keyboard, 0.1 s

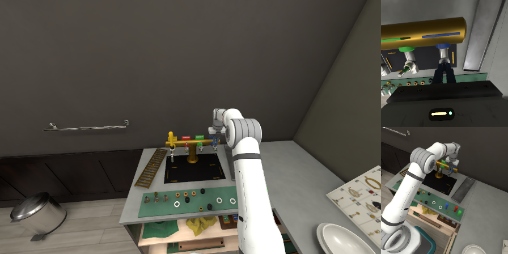R 177 571 703, 0 100 0, 100 0 9, 8. Base. Camera 806, 0 53 85, 100 0 0

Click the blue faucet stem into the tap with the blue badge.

> f4 x8
